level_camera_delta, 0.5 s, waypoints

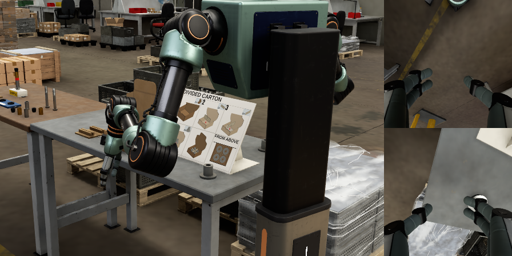R 416 624 2087, -3 99 12, -93 -7 37, 55, tips 0 -37 145, 12 36 146, -12 36 146. L -257 586 1481, -24 97 10, -15 7 -99, 55, tips 0 37 145, 12 -35 147, -12 -35 146. Base. Camera 1548, 0 28 96, 100 -1 0

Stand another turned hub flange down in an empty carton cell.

R498499499500500500501t500500500i500500500m500500500 L499501499500500500501t500500500i500499500m500500500 B492400592
